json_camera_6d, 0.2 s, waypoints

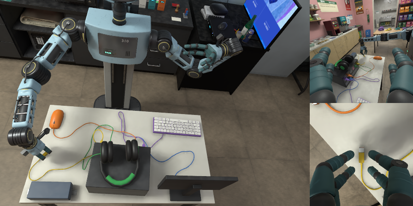R -545 235 994, -10 47 88, 82 54 -19, 25, tips 19 -21 131, 19 21 131, -19 21 131, -19 -21 131. L 173 -198 904, -91 30 -30, -42 -71 57, 112, tips 19 66 131, 19 -66 131, -19 -66 131, -19 66 131. Base. Camera 1084, 17 -55 -82
{"right": {"position": [-0.545, 0.235, 0.994], "rotation": [0.562, -0.701, 0.439, 0.821, 0.537, -0.195], "gripper": 0.025, "thumb": [0.019, -0.021, 0.131], "index": [0.019, 0.021, 0.131], "middle": [-0.019, 0.021, 0.131], "ring": [-0.019, -0.021, 0.131]}, "left": {"position": [0.173, -0.198, 0.904], "rotation": [0.044, -0.640, -0.767, -0.422, -0.708, 0.567], "gripper": 0.112, "thumb": [0.019, 0.066, 0.131], "index": [0.019, -0.066, 0.131], "middle": [-0.019, -0.066, 0.131], "ring": [-0.019, 0.066, 0.131]}, "base": [0.000, 0.000, 0.000]}

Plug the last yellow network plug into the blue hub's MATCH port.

{"right": {"position": [-0.544, 0.242, 1.016], "rotation": [0.570, -0.696, 0.437, 0.816, 0.543, -0.198], "gripper": 0.026, "thumb": [0.019, -0.021, 0.131], "index": [0.019, 0.021, 0.131], "middle": [-0.019, 0.021, 0.131], "ring": [-0.019, -0.021, 0.131]}, "left": {"position": [0.172, -0.198, 0.904], "rotation": [0.044, -0.641, -0.766, -0.422, -0.707, 0.567], "gripper": 0.112, "thumb": [0.019, 0.066, 0.131], "index": [0.019, -0.066, 0.131], "middle": [-0.019, -0.066, 0.131], "ring": [-0.019, 0.066, 0.131]}, "base": [0.000, 0.000, 0.000]}
